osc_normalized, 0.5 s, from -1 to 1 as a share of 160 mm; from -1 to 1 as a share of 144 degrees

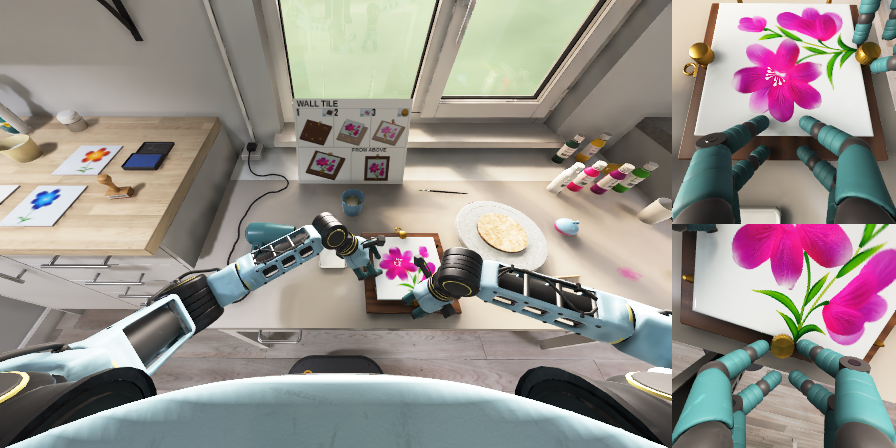R 283 -222 53, 0 1 -100, 32 -95 -1, 28, tips 18 -23 131, 19 21 131, -19 13 128, -19 -10 128. L 404 -109 40, 0 -56 -83, -100 1 0, 30, tips 19 23 131, 19 -23 131, -19 -23 131, -19 23 131. Base. Head 0 55. Camera 123 -1 653, 57 0 -82, 0 -100 0

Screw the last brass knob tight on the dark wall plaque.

[0.098, -0.063, -0.003, 0.002, -0.002, 0.413, 0.37, 0.000, 0.011, 0.005, 0.000, -0.005, 0.005, 0.000, 0.034, 0.010, 0.000, -0.035, 0.013, 0.000, 0.000, 0.000, 0.000, 0.000, 0.000, 0.47, 0.000, 0.000, 0.000, 0.000, 0.000, 0.000, 0.000, 0.000, 0.000, 0.000, 0.011, -0.002, 0.000, 0.000, 0.000, 0.000, 0.000]
